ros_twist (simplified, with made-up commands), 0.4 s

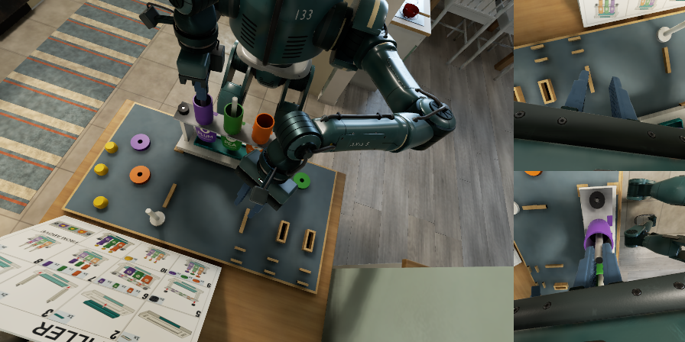R 376 -96 1006, 0 0 -100, -99 -17 0, 10. L 565 73 923, 39 -19 -90, -44 -90 0, 30. Base. Camera 702 63 1416, -41 2 -91, -28 95 14

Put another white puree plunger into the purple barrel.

right_twist: {linear: {x: 0.000, y: 0.000, z: -0.001}, angular: {x: 0.00, y: 0.00, z: 0.00}}
right_gripper: {position: 0.023}
left_twist: {linear: {x: 0.000, y: 0.000, z: 0.000}, angular: {x: 0.00, y: 0.00, z: 0.00}}
left_gripper: {position: 0.030}
cmd_vel: {linear: {x: 0.000, y: 0.000}, angular: {z: 0.000}}
